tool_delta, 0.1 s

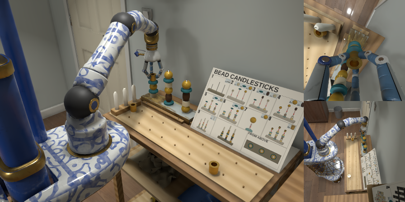R -14 527 1274, 0 100 -1, 80 0 60, 28, tips 0 -22 146, 20 8 146, -17 14 146. Base. Camera 688, -2 47 88, 100 4 0

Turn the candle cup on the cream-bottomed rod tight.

R500500500499500518485t500514494i477498490m513482491
